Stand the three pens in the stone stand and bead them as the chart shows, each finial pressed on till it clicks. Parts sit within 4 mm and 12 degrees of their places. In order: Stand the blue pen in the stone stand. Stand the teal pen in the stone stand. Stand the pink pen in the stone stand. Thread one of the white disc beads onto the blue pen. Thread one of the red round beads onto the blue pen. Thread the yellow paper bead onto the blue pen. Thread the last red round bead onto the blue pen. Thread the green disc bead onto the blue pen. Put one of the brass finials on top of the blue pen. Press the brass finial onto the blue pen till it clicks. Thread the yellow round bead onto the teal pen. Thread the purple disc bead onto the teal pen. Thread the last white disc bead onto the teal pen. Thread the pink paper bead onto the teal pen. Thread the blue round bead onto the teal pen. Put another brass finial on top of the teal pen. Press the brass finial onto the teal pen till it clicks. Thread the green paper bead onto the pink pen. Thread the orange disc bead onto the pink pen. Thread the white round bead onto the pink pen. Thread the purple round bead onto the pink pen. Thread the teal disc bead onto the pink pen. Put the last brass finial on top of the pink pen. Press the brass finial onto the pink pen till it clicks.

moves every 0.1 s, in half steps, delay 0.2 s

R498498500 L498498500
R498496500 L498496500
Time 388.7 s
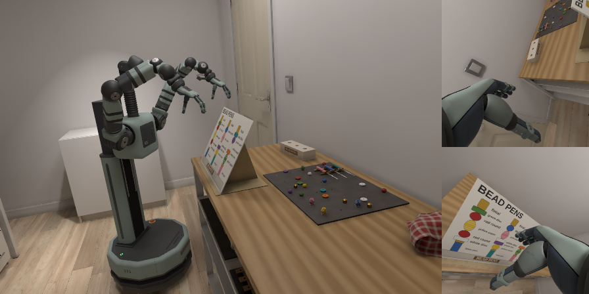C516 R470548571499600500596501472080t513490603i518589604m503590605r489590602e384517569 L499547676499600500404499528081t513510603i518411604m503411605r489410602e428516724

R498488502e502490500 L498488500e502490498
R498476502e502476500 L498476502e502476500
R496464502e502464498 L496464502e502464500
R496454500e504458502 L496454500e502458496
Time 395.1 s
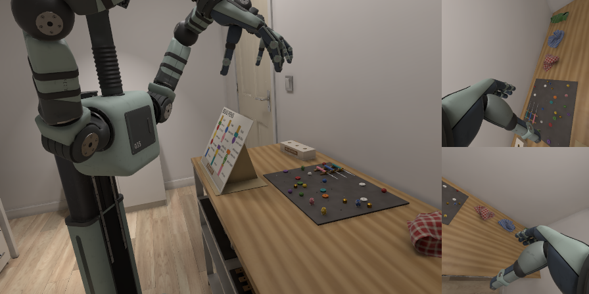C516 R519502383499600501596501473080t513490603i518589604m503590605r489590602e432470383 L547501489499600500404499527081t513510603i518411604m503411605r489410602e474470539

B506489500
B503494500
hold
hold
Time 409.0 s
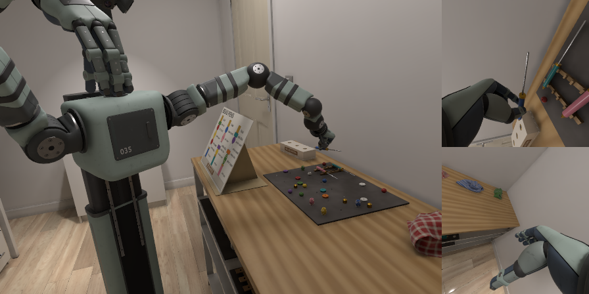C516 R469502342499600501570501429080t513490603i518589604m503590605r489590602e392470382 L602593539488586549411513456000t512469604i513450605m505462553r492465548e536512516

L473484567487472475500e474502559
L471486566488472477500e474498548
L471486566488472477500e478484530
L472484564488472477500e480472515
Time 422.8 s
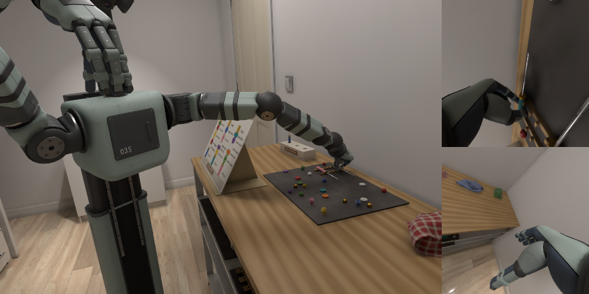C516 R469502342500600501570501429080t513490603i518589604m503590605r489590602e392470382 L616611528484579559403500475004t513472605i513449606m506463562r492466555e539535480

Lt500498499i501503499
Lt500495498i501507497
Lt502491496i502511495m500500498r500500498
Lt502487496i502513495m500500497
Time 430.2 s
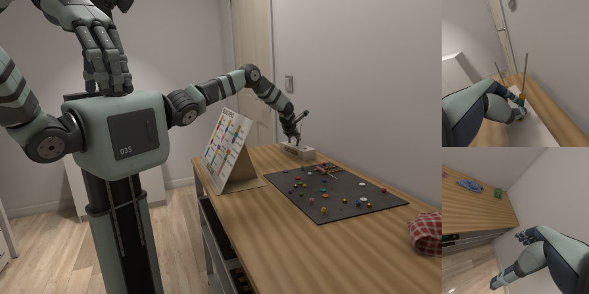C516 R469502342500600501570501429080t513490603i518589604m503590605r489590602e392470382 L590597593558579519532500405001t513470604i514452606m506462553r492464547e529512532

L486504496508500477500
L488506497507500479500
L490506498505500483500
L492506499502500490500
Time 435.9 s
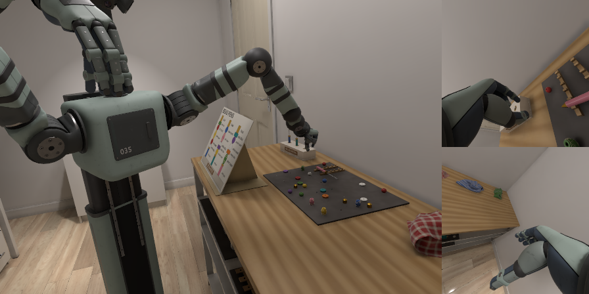C516 R469502342500600500570501429080t513490603i518589604m503590605r489590602e392470382 L592593543502592538423526442012t512478605i513444605m505464562r492467555e533501488

L513500456515522526500
L512502457513522525500
L511504461513522525500
L509508465513522525500
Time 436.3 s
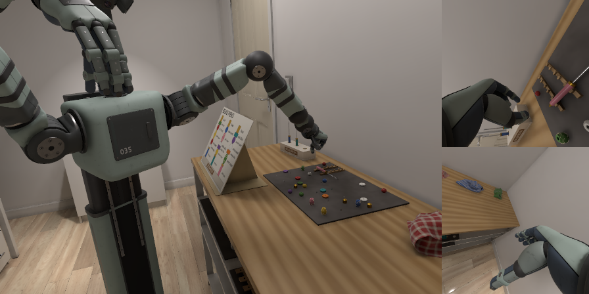C516 R469502342500600501570501429080t513490603i518589604m503590605r489590602e392470382 L595593533491587549410515458012t512478605i513444605m505464562r492467555e533503480

L507516468513518521500
L506526472509514515500
L504530480505508509500
L502528490501502503500
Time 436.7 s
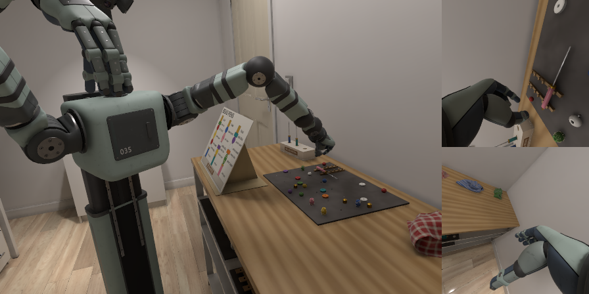C516 R469502342500600501570501429080t513490603i518589604m503590605r489590602e392470382 L597596526485580558404502472012t512478605i513444605m505464562r492467555e533507474

L498516499
L497504501
hold
hold
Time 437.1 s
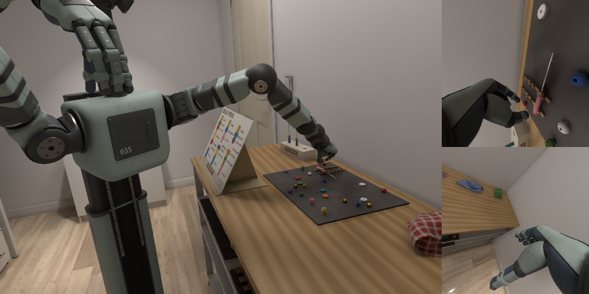C516 R469502342499600501570501429080t513490603i518589604m503590605r489590602e392470382 L598601524484579560403500474012t512478605i513444605m505464562r492467555e534513472

L497516501
L497532501500502500500
L497536501
L497530501
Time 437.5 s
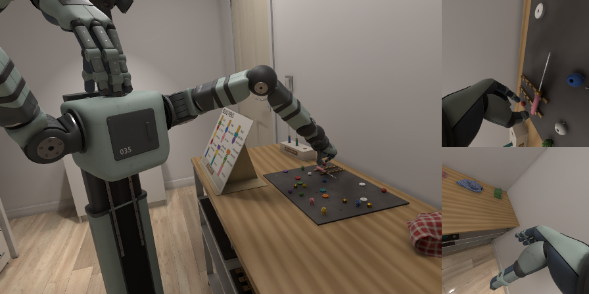C516 R468502342500600501570501429080t513490603i518589604m503590605r489590602e392470382 L598604524484579560403500475012t512478605i513444605m505464562r492467555e535516472

L497526501
L497520501
L497512501
hold
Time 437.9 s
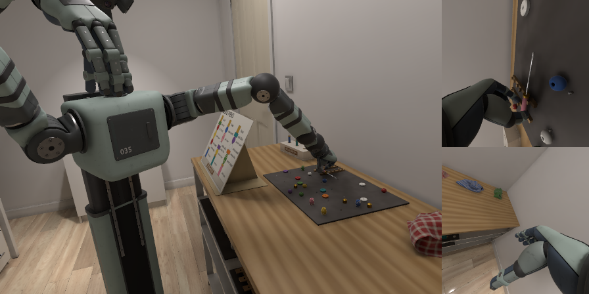C516 R469502342500600501570501429080t513490603i518589604m503590605r489590602e392470382 L598611524484579560403500475012t512478605i513444605m505464562r492467555e536521473

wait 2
Lt500496500i500503500
Lt500495500i500505500
Lt500495500i500505500
Lt500495500i500505500
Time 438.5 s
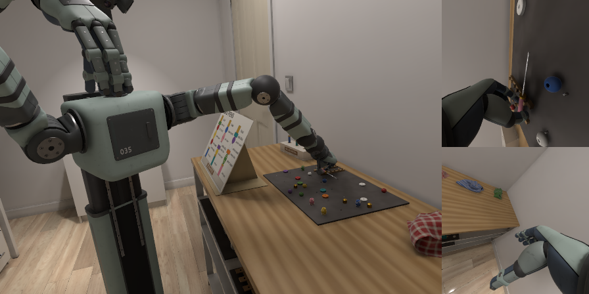C516 R469502342500600501570501429080t513490603i518589604m503590605r489590602e392470382 L598611524484579560403500475011t512477605i513444605m505464562r492467555e536521473

Lt500495500i500505500
Lt500495500i501505500
Lt500498499i500503499
Lt501494497i501507497m500500499r500499499
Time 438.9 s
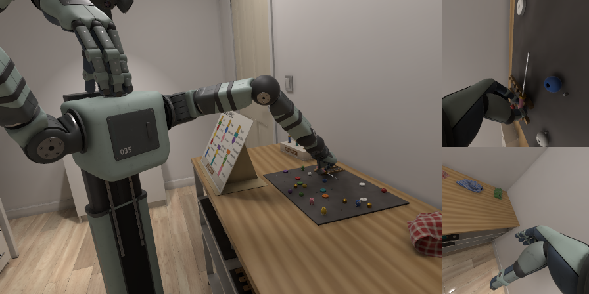C516 R469502342500600501570501429080t513490603i518589604m503590605r489590602e392470382 L598611524484579560403500475002t512471605i513450606m505464562r492467555e536521473

Lt501490496i502511496m500500497r500500498
Lt501489496i502511496r500500497
Lm500500497
Lm500500497r500500498
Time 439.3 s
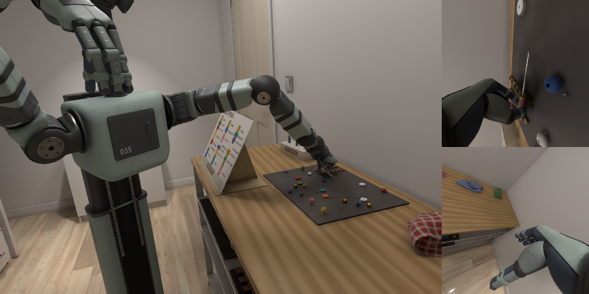C516 R469502342500600501570501429080t513490603i518589604m503590605r489590602e392470382 L598611524484579560403500475000t513470604i513451605m505463561r492466554e536521473

Lr500500498
Lm500500497r500500498
hold
L496484500m500500498r500500498
L497462501m500500498
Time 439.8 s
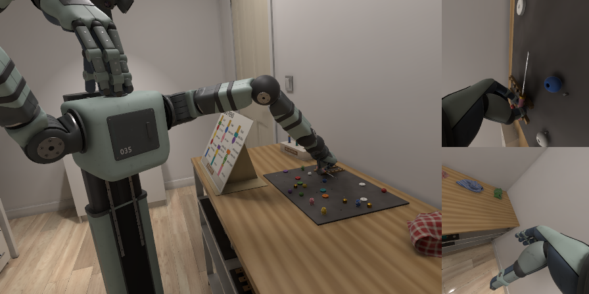C516 R469502342500600501570501429080t513490603i518589604m503590605r489590602e392470382 L598611524484579560403500475000t512470604i514452605m505463556r492466550e536521473

L498440505499500497500
L495426517499498497500t502490497m500499498r500499499
L493432525497490492500
L492452529492480483500
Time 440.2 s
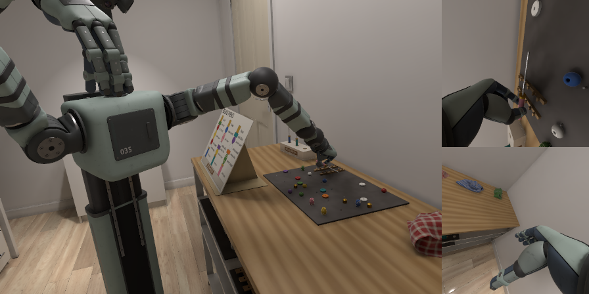C516 R469502342499600501570501429080t513490603i518589604m503590605r489590602e392470382 L598603525485579559403500475000t512470604i514452605m505463554r492466549e535515473

L492470534487474479500
L492478538486472476500r500499499
L491480544488470477500
L489482545488472477500
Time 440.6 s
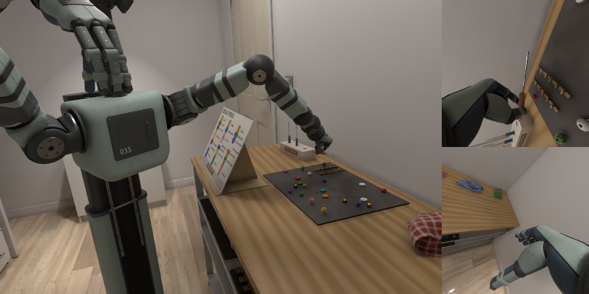C516 R468502342500600501570501429080t513490603i518589604m503590605r489590602e392470382 L597594531487585551409509460001t513470604i514452605m505462553r492465548e533506477

L489484545487472475500
L488486547487472475500
L488484547488472477500
L488484547488472477500
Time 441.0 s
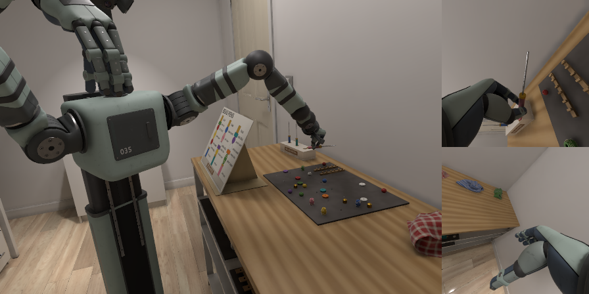C516 R469502342500600501570501429080t513490603i518589604m503590605r489590602e392470382 L595591541493591541422520441001t513470604i514452605m505462553r492464547e534503485

L488486547486472476500
L488486547487472475500
L489484545489472475500
L486484546488472477500
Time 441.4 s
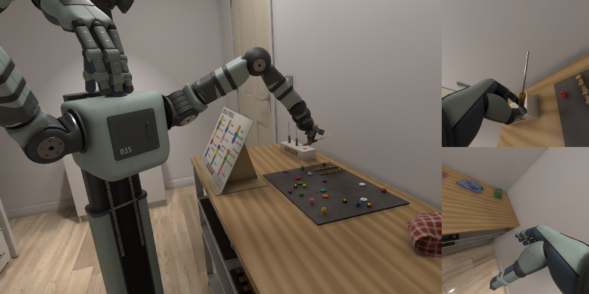C516 R469502342500600501570501429080t513490603i518589604m503590605r489590602e392470382 L593588552503595530443526422001t513470604i514452605m505462553r492464547e533500495

L486486546486472476500
L487486544486472476500
L489486545486472476500
L489486545489472475500
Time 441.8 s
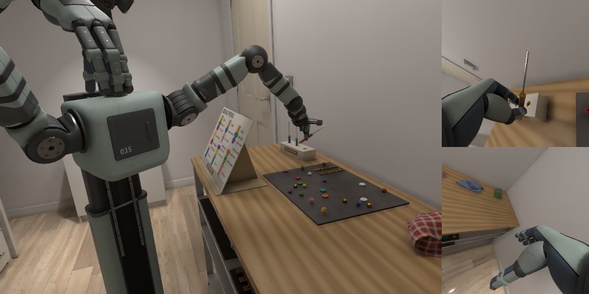C516 R469502342500600501570501429080t513490603i518589604m503590605r489590602e392470382 L591586560512596524463526411001t513470604i514452605m505462553r492464547e532498502

L490488542489472475500
L494490539486472476500
L497494536488472477500
L501496531488474477500
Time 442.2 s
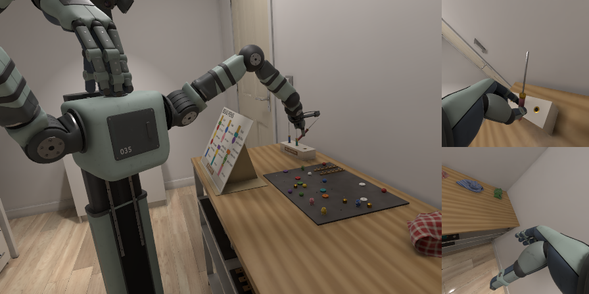C516 R469502342500600501570501429080t513490603i518589604m503590605r489590602e392471382 L590584569525595518487522403001t513470604i514452605m505462553r492464547e531497510

L508500527489476480500
L514504524489476480500
L520510520491478481500
L524512515491478481500
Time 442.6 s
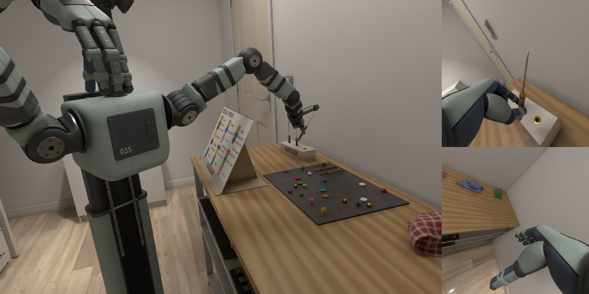C516 R469502342500600501570501429080t513490603i518589604m503590605r489590602e392471382 L592584576536592516510514401001t513470604i514452605m505462553r492464547e530499517

L524514511490478483500
L520512509490480483500
L511514505493486486500
L502518501497494492500
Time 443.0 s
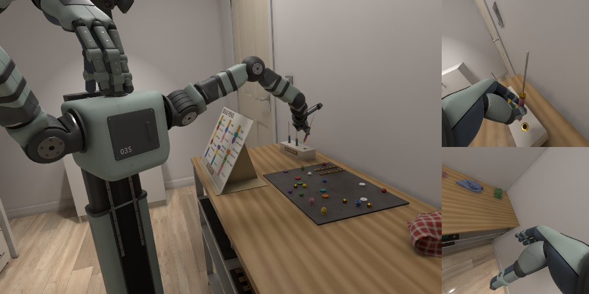C516 R469502342500600501570501429080t513490603i518589604m503590605r489590602e392471382 L598587579546587517527504404001t513470604i514452605m505462553r492464547e532506520

L496516498499498497500
hold
hold
hold
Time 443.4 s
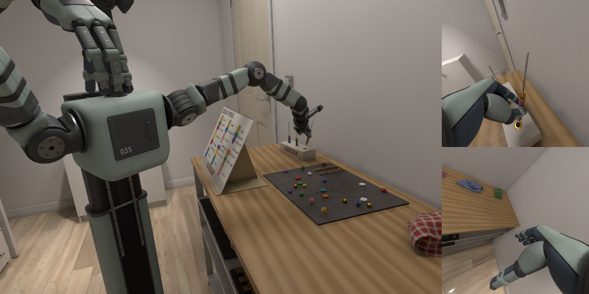C516 R469502342500600501570501429080t513490603i518589604m503590605r489590602e392471382 L599591579549585517532500405001t513470604i514452605m505462553r492464547e534511522

L496500500
L492504499501502503500
L490506498
L492506499
L492508499
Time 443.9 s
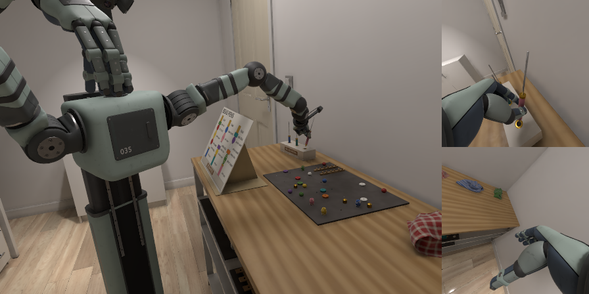C516 R469502342500600501570501429080t513490603i518589604m503590605r489590602e392471382 L599592579548586517532501405001t513470604i514452605m505462553r492464547e534511522

L492508499
L494506499
L494506499
L494508499
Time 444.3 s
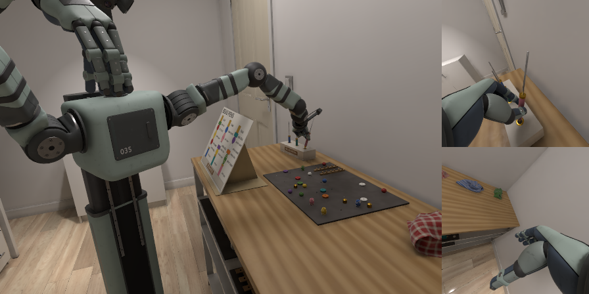C516 R469502342500600501570501429080t513490603i518589604m503590605r489590602e392471382 L598594579548586517532501405001t513470604i514452605m505462553r492464547e534512522

L495508498
L495506498
L494504499
L496502500
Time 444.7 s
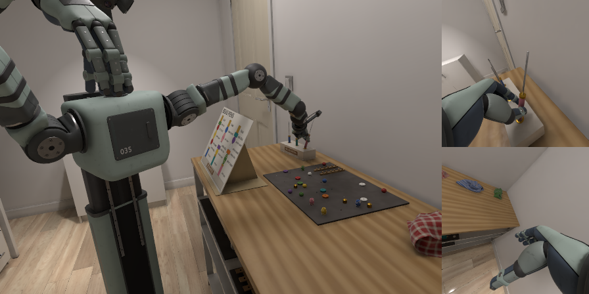C516 R469502342500600501570501429080t513490603i518589604m503590605r489590602e392471382 L597596578548586517532501405001t513470604i514452605m505462553r492464547e534513522

L497500501
L497500501
L497502501
L498500499501500498500
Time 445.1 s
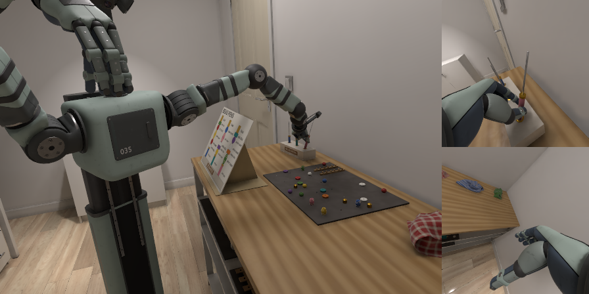C516 R469502342500600501570501429080t513490603i518589604m503590605r489590602e392471382 L597597578548586517532501405001t513470604i514452605m505462553r492464547e534514522

L496500498502500496500
L493500497501500492500
L490500498504500486500
L488500497507500479500
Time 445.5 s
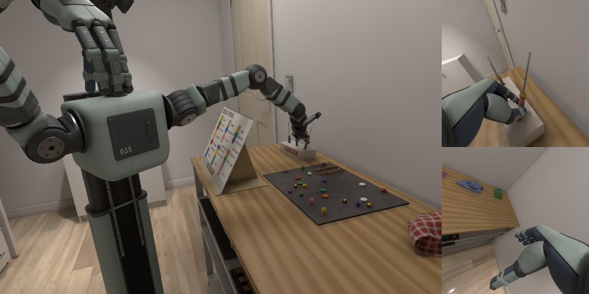C516 R469502342500600501570501429080t513490603i518589604m503590605r489590602e392471382 L597597578550585518532501405001t513470604i514452605m505462553r492464547e534514522

L486500496508500477500
L485500495507500475500
L486502496507500475500
L486504496508500477500
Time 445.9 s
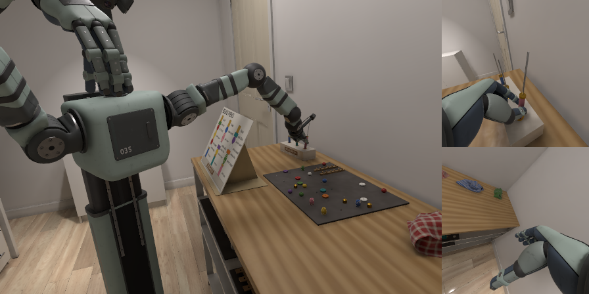C516 R469502342500600501570501429080t513490603i518589604m503590605r489590602e392471382 L595597578562576522532501405001t513470604i514452605m505462553r492464547e533512523

L488506497506500481500
L490508498504500486500
L494506499503500493500
L496506500502500496500
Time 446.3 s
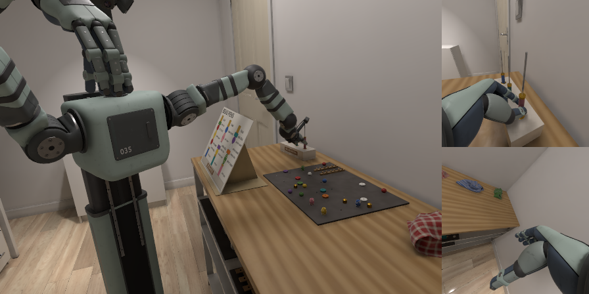C516 R469502342500600501570501429080t513490603i518589604m503590605r489590602e392471382 L594599577572564525532501405001t513470604i514452605m505462553r492464547e533514524

L497508501
L498508499
L496506500
L496506500
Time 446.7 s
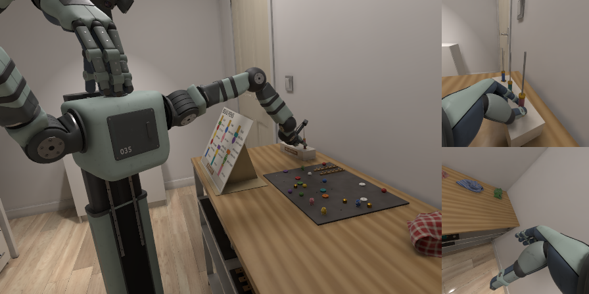C516 R469502342500600501570501429080t513490603i518589604m503590605r489590602e392471382 L593601577574562526532502405001t513470604i514452605m505462553r492464547e534516525

L496508498
L496506498
L496502500
Le505504493
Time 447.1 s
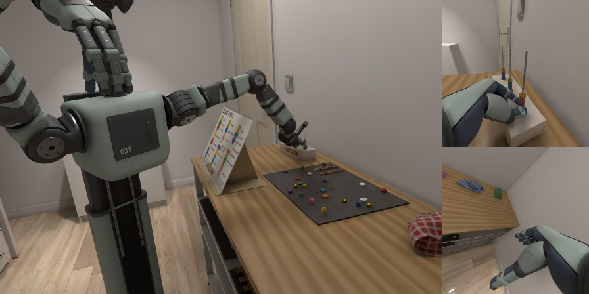C516 R469502342500600501570501429080t513490603i518589604m503590605r489590602e392471382 L593602577574562526532502405001t514470604i514452605m505462553r492464547e534518525

hold
hold
hold
Lt500494499i501506498
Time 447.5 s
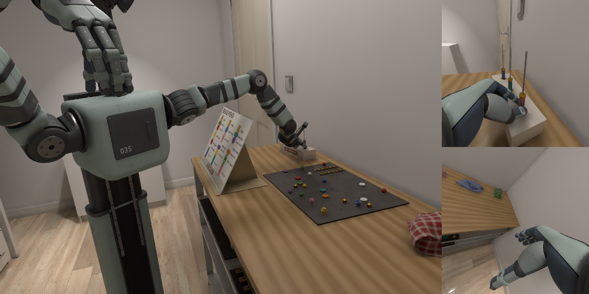C516 R469502342499600501570501429080t513490603i518589604m503590605r489590602e392470382 L593603577574562526532502405001t514470604i514452605m505462553r492464547e534518525

Lt500499500i500501500
Lt500501500i500499500
hold
Lt500501499i500499499
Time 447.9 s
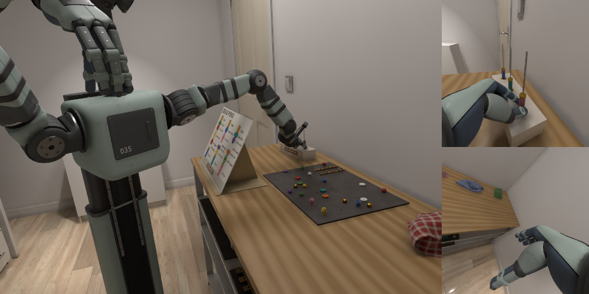C516 R469502342500600501570501429080t513490603i518589604m503590605r489590602e392470382 L593603577574562526532502405003t514472605i514450606m505462553r492464547e534519525

Li500499500
Lt500504500i499495500
Lt499507500i499492500m500502503r500501504
Lm500501503r500502505
Lt499504500m500501506r500502505
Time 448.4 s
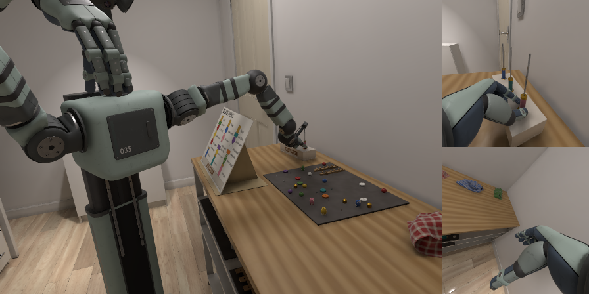C516 R469502342500600501570501429080t513490603i518589604m503590605r489590602e392470382 L593603577574562526532502405005t514473604i514448605m505462553r492464547e534518525

Lm500500505r500500504
Lr500500503
Lm500499503
Lm500500502
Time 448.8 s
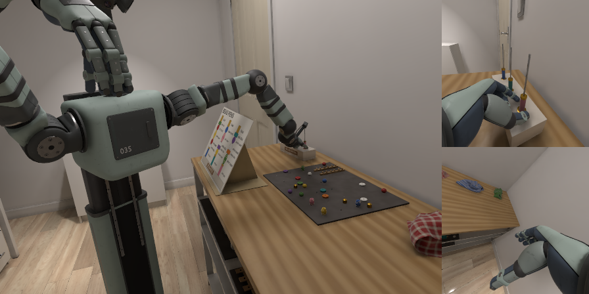C516 R469502342500600501570501429080t513490603i518589604m503590605r489590602e392470382 L593603577574562526532502405014t513479604i513442605m505464559r492466553e534518525

L490494498m500500502r500500501
L474490490
L465482485501502503500
L467476481501510507500
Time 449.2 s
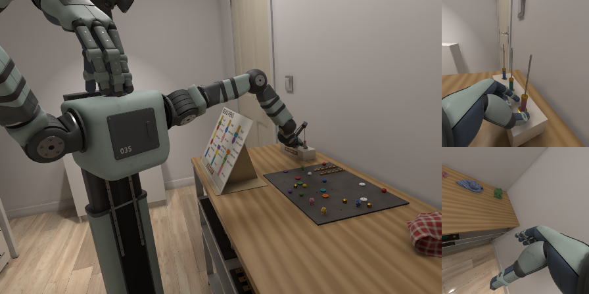C516 R469502342499600501570501429080t513490603i518589604m503590605r489590602e392470382 L592602577574562526532502405014t513480604i513441605m505464562r492466555e534518525

L476470476503520512500
L481464470505526518500
L486462463506528520500
L492466459506530520500
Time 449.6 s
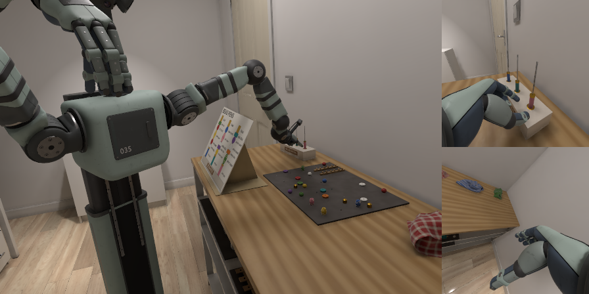C516 R469502342500600501570501429080t513490603i518589604m503590605r489590602e392470382 L586597572572567520522505403014t513480604i513441605m505464562r492466555e533510522

L499472458506532522500
L505476459506532522500
L510480458506530522500
L513482456506530522500
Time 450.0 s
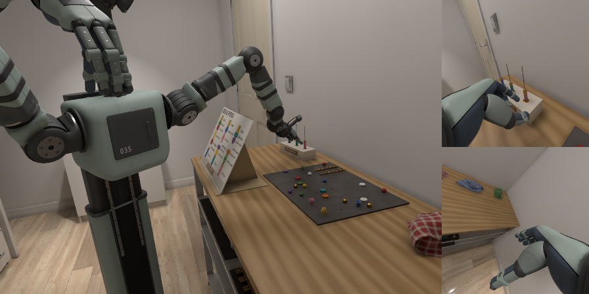C516 R469502342500600501570501429080t513490603i518589604m503590605r489590602e392470382 L585591563563577507498511401014t513480604i513441605m505464562r492466555e530498515

L515482452506532522500
L515482452504532519500
L515482452504530519500
L515484452506530522500
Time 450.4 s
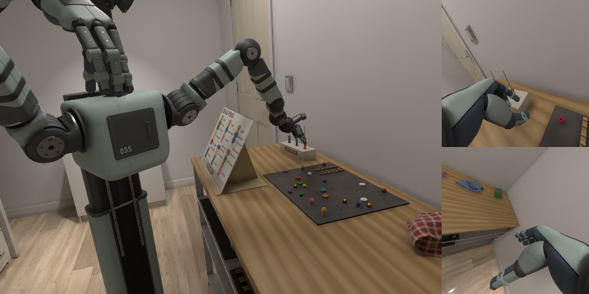C516 R469502342499600501570501429080t513490603i518589604m503590605r489590602e392470382 L588588553550586497473513405014t513480604i513441605m505464562r492466555e528492509

L516484450506532522500
L516482450506532520500
L515482452506532520500
L516484450506530522500
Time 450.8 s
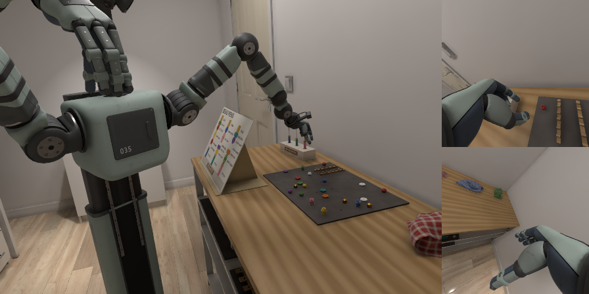C516 R469502342500600501570501429080t513490603i518589604m503590605r489590602e392470382 L591585542535593491450510414014t513480604i513441605m505464562r492466555e526488504

L515484452504530519500
L513486456504528519500
L509486465504522515500
L507490475502516510500
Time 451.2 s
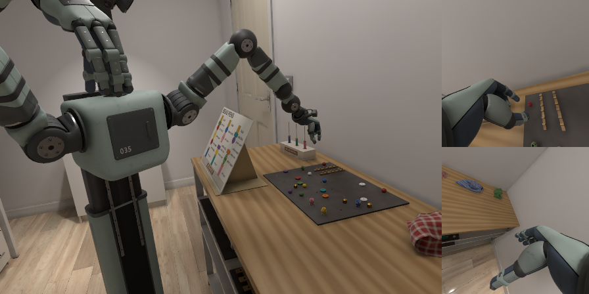C516 R469502342500600501570501429080t513490603i518589604m503590605r489590602e392470382 L595582531517598489430504429014t513480604i513441605m505464562r492466555e524485500

L502494486501510507500
hold
hold
hold
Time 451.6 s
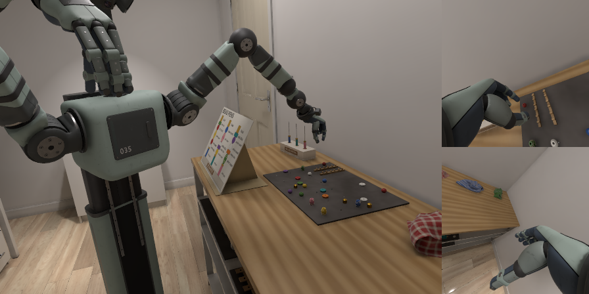C516 R469502342500600501570501429080t513490603i518589604m503590605r489590602e392470382 L596580526509599489423500436014t513480604i513441605m505464562r492466555e524485498

L498498499t500501500i500499500
Lt500507502i500492502
Lt500517502i500481502
Lt500525500i500475499
Lt500523497i500479496
hold
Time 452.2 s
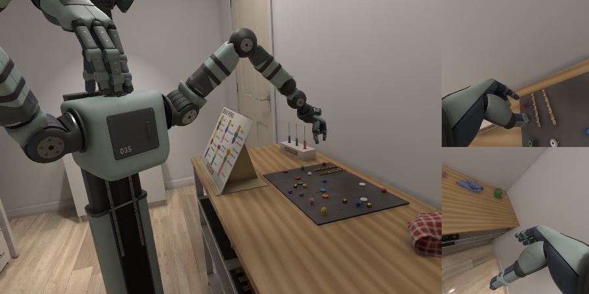C516 R469502342500600501570501429080t513490603i518589604m503590605r489590602e392470382 L596581526509599489423500436027t512487606i513432607m505464562r492466555e524485497

hold
hold
hold
hold
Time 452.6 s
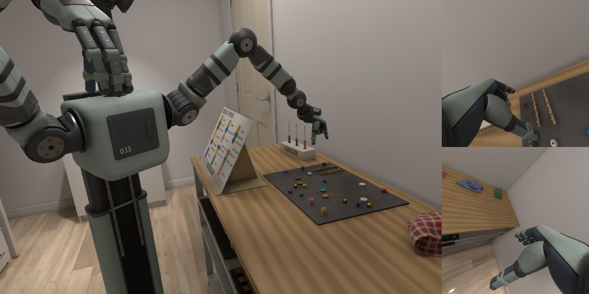C516 R469502342500600501570501429080t513490603i518589604m503590605r489590602e392470382 L596581526509599489423500436058t512509603i513414605m505464562r492466555e524485497

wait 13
L507508484t500493501i500501500
L521520463502500501500t500491500i500505500
L536532444504500502500t500489495i500508495
L547540429505500502500t500489489i500508490
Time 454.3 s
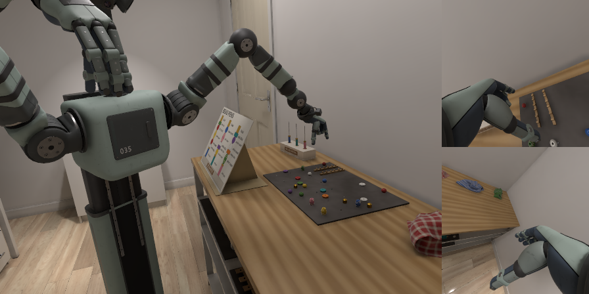C516 R468502342500600500570501429080t513490603i518589604m503590605r489590602e392470382 L597581525509599489423500436057t512509603i513415605m505464562r492466555e524485497

L551546420505500504500t500489488i500506488
L552548418503500503500t500490491i500505489
L548546421504500502500t501490496i501507494
L547546423504500502500t501490498i501509497
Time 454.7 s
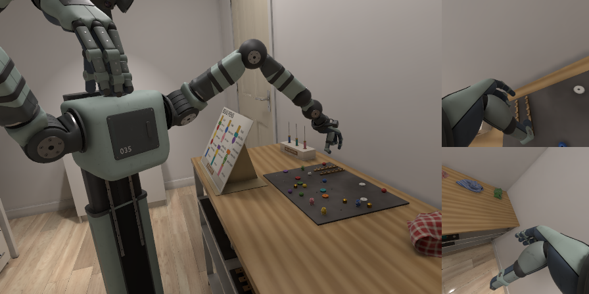C516 R469502342499600501570501429080t513490603i518589604m503590605r489590602e392470382 L607590511506600492423500436035t513493595i513428597m505464562r492466555e531496487

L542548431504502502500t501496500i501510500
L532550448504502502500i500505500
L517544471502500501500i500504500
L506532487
